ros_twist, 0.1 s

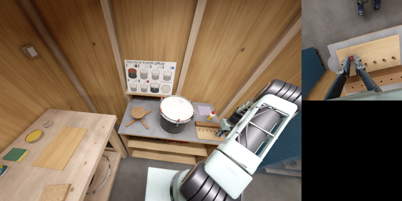R 432 -366 33, 0 0 -100, 0 100 0, 13. Base. Camera 1 144 809, 70 7 -71, 11 -99 0

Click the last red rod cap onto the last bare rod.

twist: {linear: {x: 0.000, y: 0.000, z: 0.089}, angular: {x: 0.00, y: 0.00, z: 0.00}}
gripper: {position: 0.007}
cmd_vel: {linear: {x: 0.000, y: 0.000}, angular: {z: 0.00}}
